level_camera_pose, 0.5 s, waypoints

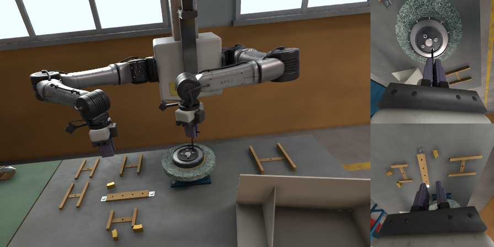R -301 447 641, 0 100 0, -14 0 99, 19. L -16 436 694, 1 100 0, 57 0 82, 5. Base. Camera 627, -4 49 87, 100 9 0
R425612410500600500486500599019 L496609423501600500557500582005 B500500500

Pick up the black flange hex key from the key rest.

L496610423501600500557500582000
